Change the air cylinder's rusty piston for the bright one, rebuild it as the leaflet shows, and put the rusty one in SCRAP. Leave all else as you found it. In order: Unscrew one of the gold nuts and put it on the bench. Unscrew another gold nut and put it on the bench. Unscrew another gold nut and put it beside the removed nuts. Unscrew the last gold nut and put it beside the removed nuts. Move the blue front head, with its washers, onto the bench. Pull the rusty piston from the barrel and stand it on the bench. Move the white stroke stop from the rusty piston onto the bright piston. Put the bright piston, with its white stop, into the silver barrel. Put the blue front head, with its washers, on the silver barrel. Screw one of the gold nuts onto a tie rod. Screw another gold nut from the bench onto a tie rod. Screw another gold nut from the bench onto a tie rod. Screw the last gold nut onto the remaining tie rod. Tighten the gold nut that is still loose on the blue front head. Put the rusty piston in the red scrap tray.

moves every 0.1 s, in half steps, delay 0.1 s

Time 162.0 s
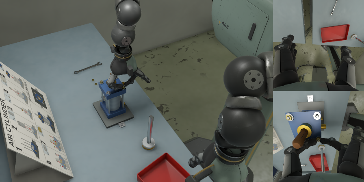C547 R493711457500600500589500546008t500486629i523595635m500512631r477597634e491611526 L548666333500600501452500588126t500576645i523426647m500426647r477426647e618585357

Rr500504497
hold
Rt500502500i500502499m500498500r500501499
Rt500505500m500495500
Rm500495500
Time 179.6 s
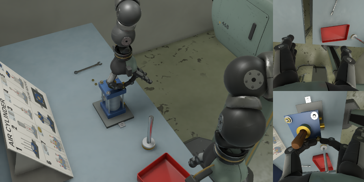C547 R493711457500600500590500543005t500488629i523598633m500511631r477598633e491612525 L548666333500600501452500588126t500576645i523426647m500426647r477426647e618585357

R502500502500412500500t500508496i500493505r500494505
R502500502500392500500i500493505r500493505e508478491
R502500502500390500500i500493504
R502500502500390500500
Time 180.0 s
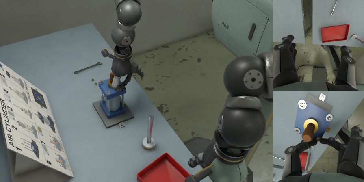C547 R493711457500600501546500589005t500488629i523590639m500511631r477591639e492609524 L548666333500600501452500588126t500576645i523426647m500426647r477426647e618585357

R502500502498388500500i500496502r500496502
R502500502498390500500i500494503r500496502e508480491
R502500502500398500500i500494503r500495503
R502500502500438500500r500495503
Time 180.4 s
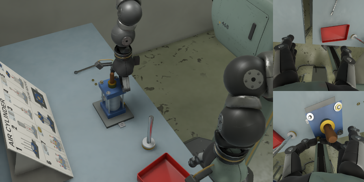C547 R493711457500600500465500594005t500488629i523583643m500511631r477586642e493605523 L548666333500600500452500588126t500576645i523426647m500426647r477426647e618585357

R502500502500480500500i500496502
hold
hold
Rt500504498i500500499m500493497r500500499
R502500502500510500500t500500499i500501499m500499500r500501500
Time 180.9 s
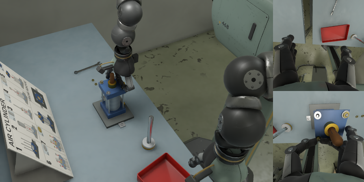C547 R493711457500600501448499586005t500488629i523578645m500511631r477582644e494603522 L548666333500600501452500588126t500576645i523426647m500426647r477426647e618585357

R502500502500544500500t500499500m500501500
R502500502500580500500
R502500502500594502500t500499500i500501500e493516505
R502500502500596502500i500505498m500501500r500504497
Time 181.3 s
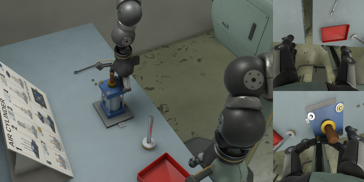C547 R493711457500600501478499598006t500487629i523579644m500511631r477583644e493605523 L548666333500600501452500588126t500576645i523426647m500426647r477426647e618585357

R500498502500596500500i500508496
R500498502500596500500r500505497
R501498504500598500500r500504497e496514501
R502498502500590500500i500508495r500508495
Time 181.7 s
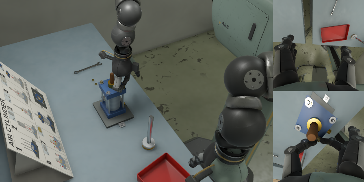C547 R493711457500600500550500587007t500487629i523586641m500512631r477587641e491609525 L548666333500600501452500588126t500576645i523426647m500426647r477426647e618585357

R502498502500554500500i500511493r500508494
R502500502500518500500i500511492r500510493
Ri500509493r500508493
Ri500506495r500506494
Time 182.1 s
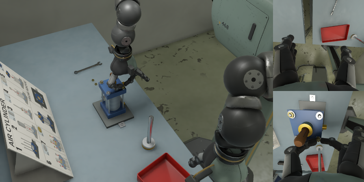C547 R493711457500600500581500558007t500487629i523596635m500512631r477595635e491611525 L548666333500600501452500588126t500576645i523426647m500426647r477426647e618585357

Rt500501500i500504496m500498499r500505496
Rt500505500i500502498m500494499
Rm500495500
Rt500502500m500501500
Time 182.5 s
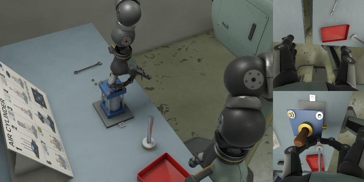C547 R493711457500600500581500558005t500488629i523602630m500511631r477603629e491611525 L548666333500600501452500588126t500576645i523426647m500426647r477426647e618585358

Rt500502498i500499501m500495497r500499501
Ri500496503m500494496r500497503
R502500502500494500500t500503498i500495504r500496503
R502500502500458500500i500495504r500496504
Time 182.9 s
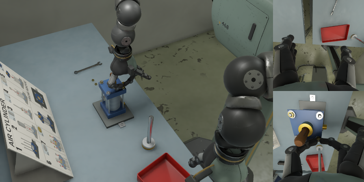C547 R493711457500600500581500559004t500488629i523600631m500510630r477601631e491611525 L548666333500600501452500588126t500576645i523426647m500426647r477426647e618585357

R502500502500422500500r500497503
R502498502500406500500i500497503r500495504e506482493
R502498502498402500500i500496503r500498502
R502500502498402500500
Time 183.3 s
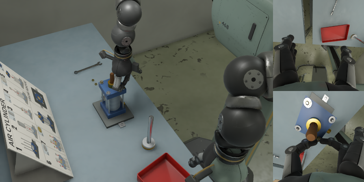C547 R493711457500600501535499594004t500488629i523596634m500510630r477595636e492608524 L548666333500600501452500588126t500576645i523426647m500426647r477426647e618585357

R502500502500404500500t500504498i500495503m500493497e508482489
R502500502500402500500t500504497i500496503m500492496r500501499
R502500502500408500500t500505497i500495503r500499500
R501500504500444500500i500495503m500491495r500499501
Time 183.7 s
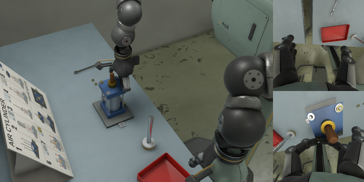C547 R493711457500600501462500593004t500488629i523591638m500510630r477594636e494604523 L548666333500600501452500588126t500576645i523426647m500426647r477426647e618585357

Rt500506496i500495503m500490495r500499500
Ri500495503
Rt500507495i500495503m500489494r500499500
Rt500506496i500497502m500491495
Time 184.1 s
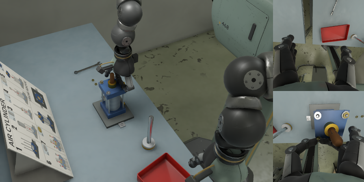C547 R493711457500600501448499585004t500488629i523585642m500510630r477589640e494603522 L548666333500600501452500588126t500576645i523426647m500426647r477426647e618585358

R502500502498502500500t500502499i500501499m500497499
R502500502498510500500t500499500i500503498m500501500
R502500502500548500500
R502500502500588500500t500498500m500502500r500505497e494514501
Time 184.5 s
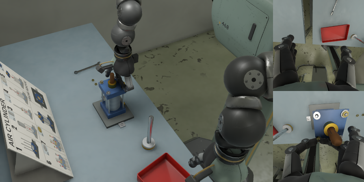C547 R493711457500600500455500589004t500488629i523585641m500510630r477586642e494604523 L548666333500600501452500588126t500576645i523426647m500426647r477426647e618585358

R502498502500606502500
R502498502500610500500
R502500502500610500500i500507496r500507495
R500500502500610500500i500512492r500506495e494518501
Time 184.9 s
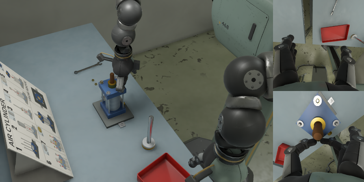C547 R493711457500600500533500594008t500486629i523586641m500512631r477590639e492607524 L548666333500600501452500588126t500576645i523426647m500426647r477426647e618585357

R502498502500608500500i500513491r500505496
R502498502500600500500i500510493r500504497
R502498502500562500500i500506495r500506496
R500498502500522500500r500504497
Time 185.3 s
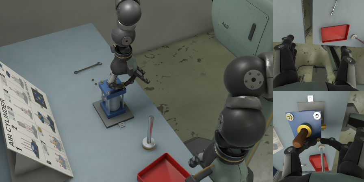C547 R493711457500600500589500546008t500486629i523600631m500512631r477594637e491612526 L548666333500600501452500588126t500576645i523426647m500426647r477426647e618585358

Rr500508493
Ri500501499
Rt500502500i500501499m500498500
R502498502500500500500t500505500m500495500
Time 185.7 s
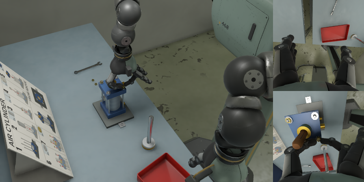C547 R493711457500600500591500542008t500486629i523602630m500512631r477599632e491612526 L548666333500600501452500588126t500576645i523426647m500426647r477426647e618585358

Rm500498500
Rt500502500m500501500
Rt500502498i500499501m500495497r500502498
Rt500504496i500496504m500490494r500499501
R504500503500492500500t500506495i500494505m500486492r500495504
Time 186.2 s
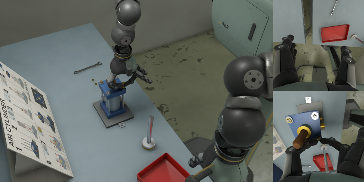C547 R493711457500600500591500542005t500489630i523602629m500512631r477600631e491612526 L548666333500600501452500588126t500576645i523426647m500426647r477426647e618585358

R502500502500454500500t500507495i500494505r500493505
R502500502500412500500i500494505r500493505e506482491
R502500502500394500500i500494505r500493505
R502500502500392500500i500493505r500493504
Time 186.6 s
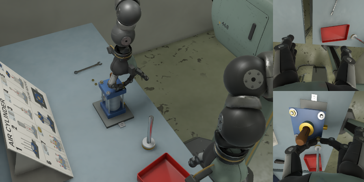C547 R493711457500600500571500571005t500488629i523596635m500511631r477593637e491610525 L548666333500600500452500588126t500576645i523426647m500426647r477426647e618585358

R502500502500390500500i500494504r500493504
R502500502498390500500e508480491
R502500502498390500500i500496502r500494503
R502500502500398502500i500496503r500494503
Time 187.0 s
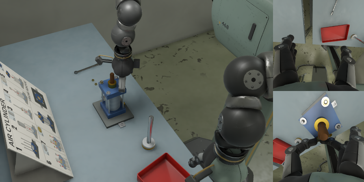C547 R493711457500600500495500600005t500488629i523589640m500511631r477585642e493606524 L548666333500600501452500588126t500576645i523426647m500426647r477426647e618585357

R501500504500436502500i500495503
Ri500497502r500496502
Ri500501499
Ri500501499
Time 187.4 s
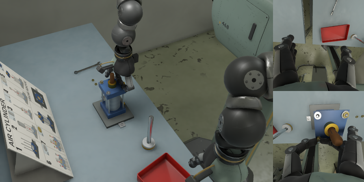C547 R493711457499600500448500586005t500488629i523584643m500511631r477580644e494603523 L548666333500600501452500588126t500576645i523426647m500426647r477426647e618585357

Rt500506497m500490495
R502500502500502500500t500502499i500499501m500497499r500501500
R502500502500510500500t500499500m500501500
R502500502500544500500
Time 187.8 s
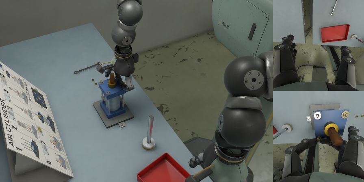C547 R493711457499600500449500586005t500488629i523585642m500511631r477578645e494603523 L548666333500600501452500588126t500576645i523426647m500426647r477426647e618585357

R502500502500578500500e494514501
R502500502500594500500t500499500m500501500
R502498502500596500500
R502498502500598500500i500506496r500510494
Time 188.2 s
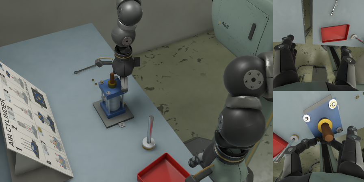C547 R493711457500600500497500600007t500487629i523584643m500512631r477579645e493606523 L548666333500600501452500588126t500576645i523426647m500426647r477426647e618585357

R502498502500596500500r500511494e495512503
R502498502500598500500i500513491r500513492
R502498502500590500500i500511492r500511492
R500500502500554500500r500509493
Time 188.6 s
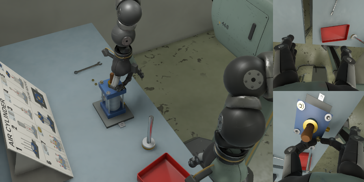C547 R493711457500600500566500576008t500487629i523591639m500512631r477590639e491610525 L548666333500600501452500588126t500576645i523426647m500426647r477426647e618585357

R500500502500520500500i500505496r500508493
Ri500504496r500506495
Ri500504496
Rt500502500m500498500r500503498
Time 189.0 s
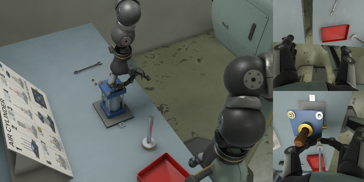C547 R493711457500600500582500557008t500487629i523599632m500512631r477600631e491611525 L548666333500600501452500588126t500576645i523426647m500426647r477426647e618585357

Rt500505500m500495500
Rm500495500
Rt500500499m500499499
Rt500502498i500503497m500494496r500498501
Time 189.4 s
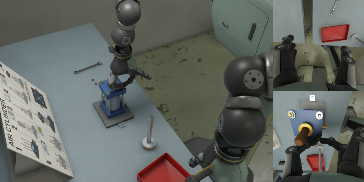C547 R493711457500600500582500557004t500489629i523598633m500511631r477603629e491611525 L548666333500600501452500588126t500576645i523426647m500426647r477426647e618585357

Ri500501499r500497503
R502500502500492500500t500503498i500500499r500496504
R502500502500458500500t500504498i500499500m500494497r500494505
R502500502500422500500m500493496r500495504e506484493
R502500502498404500500t500505497i500501500m500492496r500496503
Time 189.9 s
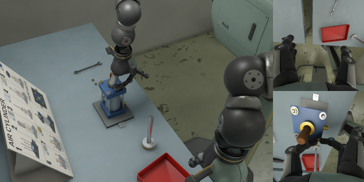C547 R493711457500600500568500573004t500488629i523594636m500510631r477597634e491611525 L548666333500600501452500588126t500576645i523426647m500426647r477426647e618585357

R502500502498400500500i500501499r500495504
R502500502500402500500t500506497i500500499m500491495r500494504
R502500502500400502500t500506496i500497502m500490494e509480487
R502500502500402500500t500507496i500493504m500489494
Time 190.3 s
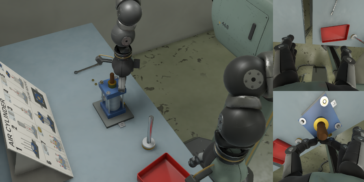C547 R493711457500600500499500600004t500489629i523593637m500510631r477591638e492607524 L548666333500600501452500588126t500576645i523426647m500426647r477426647e618585358

R502500502500408500500i500493504m500488494r500495503
R502500502498444500500t500507495i500493504m500487493r500494504
Ri500493504r500493504
R502500502500498500500i500493504
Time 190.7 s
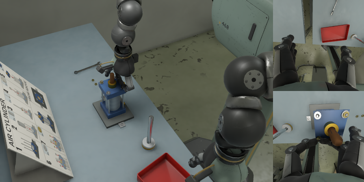C547 R493711457500600500448500585004t500489629i523585641m500510631r477586642e494603523 L548666333500600501452500588126t500576645i523426647m500426647r477426647e618585358

hold
Rt500506497m500491495
Rt500502499i500501499m500497499r500501500
R502500502500510500500t500499500i500503498m500501500
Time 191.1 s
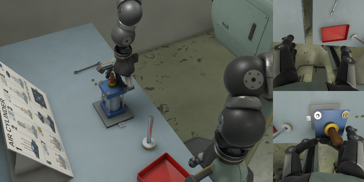C547 R493711457500600500448500585004t500488629i523580644m500510631r477582643e494603523 L548666333500600501452500588126t500576645i523426647m500426647r477426647e618585358

R502500502500550500500
R502500502500588500500t500498500i500502499e491518504
R502498502500604500500m500501500
R502500502500608500500
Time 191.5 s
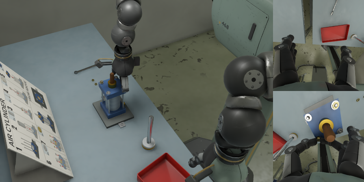C547 R493711457500600500491500600006t500487629i523583643m500511631r477583643e493605523 L548666333500600501452500588126t500576645i523426647m500426647r477426647e618585357

R502498502500610502500e493518503
R502498502500608500500i500501500r500501499
R502498502500610500500i500508495r500508495
R500500502500600500500i500512492r500510494e494518499
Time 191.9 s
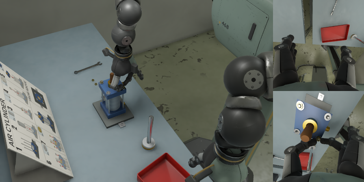C547 R493711457500600500568500574007t500487629i523584642m500512631r477584643e491610525 L548666333500600501452500588126t500576645i523426647m500426647r477426647e618585357

R500498502500562500500i500513491r500511493
R501498504500522500500i500511492r500508494
Ri500507495
Ri500505496r500504497
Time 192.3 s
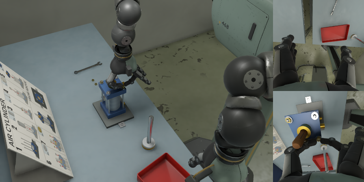C547 R493711457500600500591500542007t500487629i523598633m500512631r477595636e491612526 L548666333500600501452500588126t500576645i523426647m500426647r477426647e618584357

Rt500502500i500503497m500498500r500507493
Rt500505500i500502498m500495500
hold
Rt500500499m500499499
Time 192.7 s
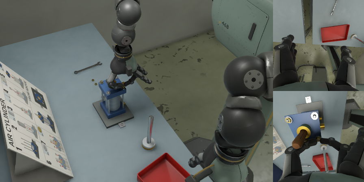C547 R493711457500600500590500543005t500488629i523602629m500511631r477598633e491612526 L548666333500600501452500588126t500576645i523426647m500426647r477426647e618584357

Rt500503497i500499502m500494496r500503497
Rt500505495i500496503m500490493r500499500
R502500502500492500500t500507495i500494505m500487492r500497503
R502500502500454500500i500494505r500496503
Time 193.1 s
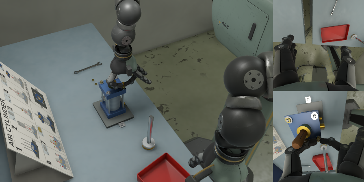C547 R493711457500600500590500543005t500488629i523600631m500511631r477595635e491612526 L548666333500600501452500588126t500576645i523426647m500426647r477426647e618585357

R502500502500412500500i500494505r500496503
R502500502500394500500i500493505e508480489
R502500502500390500500i500493504r500496503
R502500502500392502500t500508496i500493504
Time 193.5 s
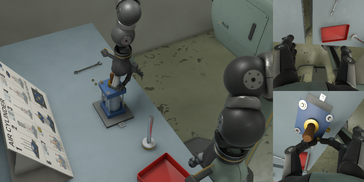C547 R493711457500600500545500589005t500488629i523592637m500511631r477591638e492609525 L548666333500600501452500588126t500576645i523426647m500426647r477426647e618585357

R502500502498390500500i500493504
R502500502500390500500i500493504e508480489
R502500502500398502500
R504500503500438500500i500494503
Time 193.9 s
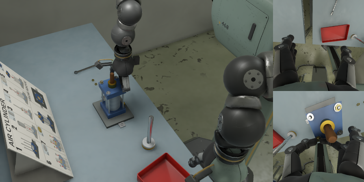C547 R493711457500600500465500593005t500488629i523584642m500511631r477589640e493605523 L548666333500600500452500588126t500576645i523426647m500426647r477426647e618585358

R504500503500478500500i500495503
hold
hold
Rt500506497m500490495
R504500503500510500500t500502499i500500499m500496498
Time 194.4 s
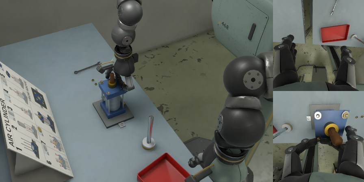C547 R493711457500600500448500585005t500488629i523578645m500511631r477589640e494603523 L548666333500600501452500588126t500576645i523426647m500426647r477426647e618585357

R504500503500546500500t500499500i500501499m500501500
R502500502500580500500e494514501
R502500502500594500500
R502500502500598500500t500499500i500502499m500501500r500501499
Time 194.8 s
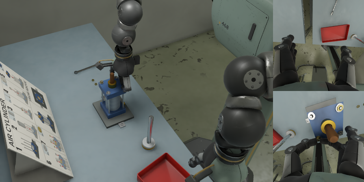C547 R493711457500600500477500597006t500488629i523579644m500511631r477589640e493605523 L548666333500600501452500588126t500576645i523426647m500426647r477426647e618585358

R500500502500596500500i500513493r500507495
R500498502500598500500r500506496e493516503
R502498502500596500500
R502498502500590500500i500504497r500505496
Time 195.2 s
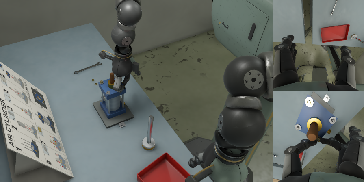C547 R493711457500600500549500587007t500487629i523588640m500512631r477592638e492609525 L548666333500600501452500588126t500576645i523426647m500426647r477426647e618585357

R502498502500556500500i500507495r500506495
R500498502500520500500i500509494r500506495
Ri500508494r500506495
Ri500505496
